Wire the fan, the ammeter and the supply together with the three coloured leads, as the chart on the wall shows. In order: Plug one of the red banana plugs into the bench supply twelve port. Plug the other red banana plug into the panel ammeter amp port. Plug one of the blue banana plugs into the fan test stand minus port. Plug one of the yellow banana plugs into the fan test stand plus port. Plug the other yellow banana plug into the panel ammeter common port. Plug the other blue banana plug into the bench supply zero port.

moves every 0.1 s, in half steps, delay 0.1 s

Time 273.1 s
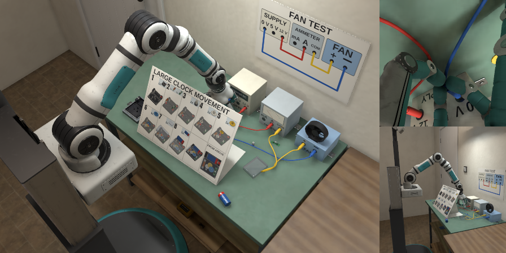C551 R518810520519596520564472572005t500492631i603467638m509506632r491506632l403468641e460668466

R505496502
hold
hold
R506496503504500498500t500505496i501500499m494498496r507497496l499500499
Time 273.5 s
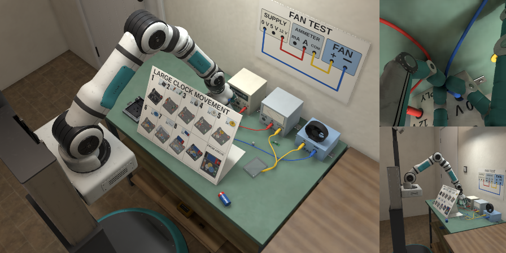C551 R518810520520596521564471571005t500492631i603467638m509506632r491506632l403468641e460668466

R506496503505500497500t500511492m491494492r510493492
R505496504508500494500t500514488i499500500m489491489r512491488l501500500
R507496505508500494500l504501502
R510494506506500495500t500513489i501500500l505501503
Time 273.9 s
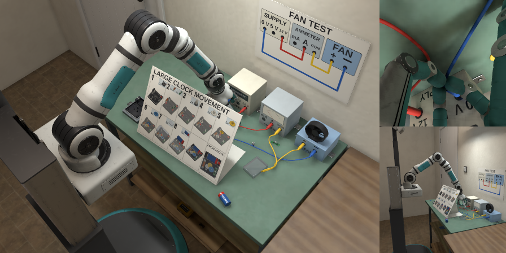C551 R518810520523594525563466570002t500493630i599468641m508505630r490505631l403469641e460668466

R512494510l505502503
R513494511i502500499m489493491r511493491l504501502
R516494514
R520492517i499500501l502501501
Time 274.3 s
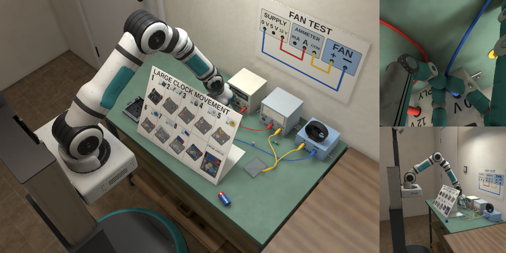C551 R519810521524593526562464570000t500494629i600468640m509504630r492502629l409470644e460668466

R517492516i499500500l502501501
R520492517t500513490
R520492517r511495491
R520492517
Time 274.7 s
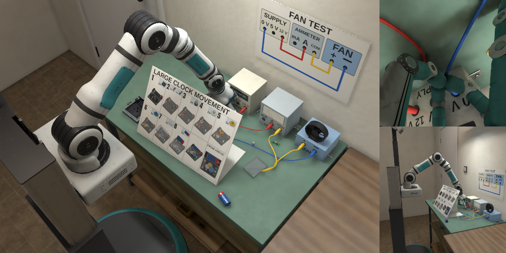C551 R520810522524593527563464569000t500493629i596469643m509503630r492501630l411471645e460669466

hold
hold
R518494513
R514494511
R508496503
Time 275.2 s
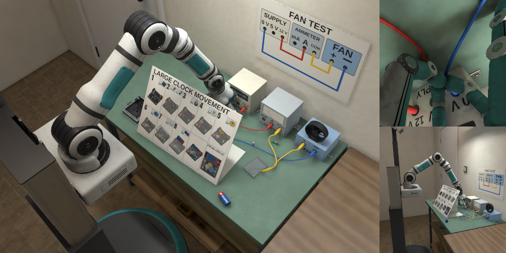C551 R520810522524593527562464569000t500493630i595469643m509503630r492501630l411471645e460669466

R500498496
R495500491
R493500490500500500500i504498497m488492490r510494490
R493500490t500506493m493495493r505498494l494498497
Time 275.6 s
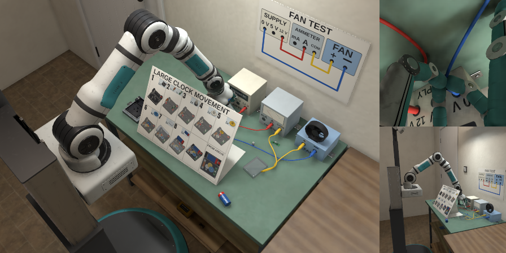C551 R519810521525593527562463569000t500495630i595469643m509505631r493502630l411471645e460668466

Rt500493500i510497493m500504499r498507499l487496492
Rt500486502i515495489m504510501r494513502l478493485
Rt500484503m504511502r493514503
Rt500488503m504511502r496512503l489496491
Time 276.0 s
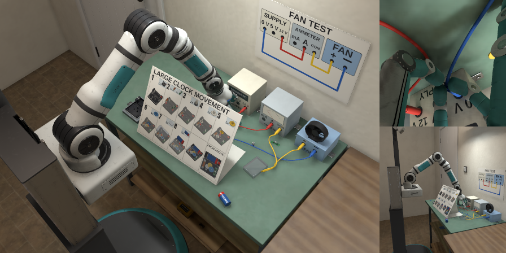C551 R518810520524593527562464569018t500483631i605465636m512514632r488512631l391465633e459667466

Rm501505501r499506501
Ri504499496l498499498
Ri504499496m499499500r500503501
hold
Ri503499498r500503501
